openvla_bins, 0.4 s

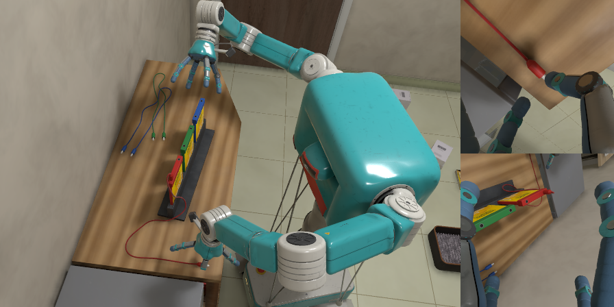R -99 -203 1242, -19 98 2, -88 -16 -44, 126, tips 0 -73 123, 72 0 123, 0 72 123, -72 0 123. L -73 301 1215, -19 61 77, 14 -76 64, 25, tips 0 19 123, 96 0 109, 0 -19 123, -93 0 111. Base. Camera 1196, 6 -63 -78

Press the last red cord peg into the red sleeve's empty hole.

128 128 128 128 128 128 255 128 128 128 128 128 128 128 128 128 128 128 128 117 142 148 126 158 103 50 128 128 128 128 128 128 128 128 128 128 128 128 128 128 128
